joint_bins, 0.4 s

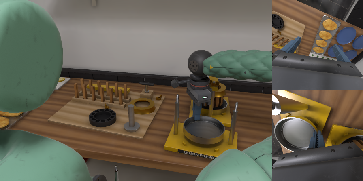R joints 121 59 -123 115 -79 78 -58, 694 -335 74, 0 0 -100, 95 32 0, 3. L joints 117 61 -92 105 108 -107 47, 697 376 317, 0 0 -100, 0 100 0, 110. Torso joints 550. Camera -158 -247 582, 89 14 -43, 15 -99 -2

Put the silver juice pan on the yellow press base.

127 127 128 128 128 127 128 0 128 128 128 128 128 128 128 255 128
